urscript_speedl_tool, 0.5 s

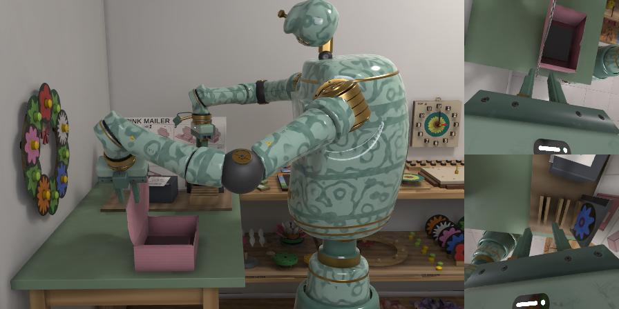R -108 415 1762, -1 100 0, -36 0 93, 40. L -252 381 1199, 1 87 50, 100 0 0, 26. Base. Camera 600, 0 22 97, 100 1 0

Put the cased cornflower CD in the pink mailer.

speedl(in_tool([-0.083, 0.235, 0.002, 0.01, -0.02, 0.66]), a=5) # right
rq_move(162) # right
speedl(in_tool([0.000, 0.000, 0.000, 0.00, 0.00, 0.00]), a=5) # left
rq_move(195) # left
set_base([0.000, 0.000, 0.000])
